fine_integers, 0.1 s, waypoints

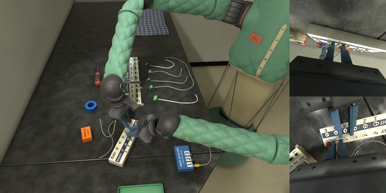R 915 -204 55, -9 20 -97, 90 44 1, 11. L 928 -165 43, 35 -71 -62, 90 44 0, 19. Camera 1230 228 765, -49 -50 -71, -72 69 1
91535,-20387,5490,-15556,-25035,-1831,1053,92771,-16510,4300,12209,19532,-5923,1941

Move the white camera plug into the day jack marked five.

91517,-20366,3833,-15539,-25017,-1797,0,92720,-16613,2450,12387,19888,-5767,1941
